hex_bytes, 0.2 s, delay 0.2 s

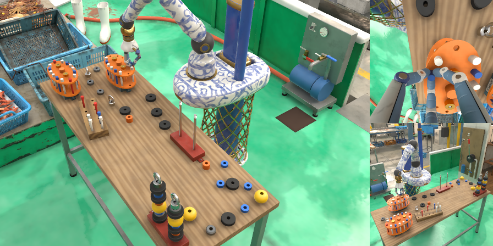R -281 1177 1796, 1 100 1, -100 1 -8, 9, tips 0 -11 145, 10 6 146, -12 7 145. Base. Camera 1326, 1 67 74, 100 -1 0

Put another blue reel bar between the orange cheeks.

800800800800800800EB48007C48168408208207BE822821800800800
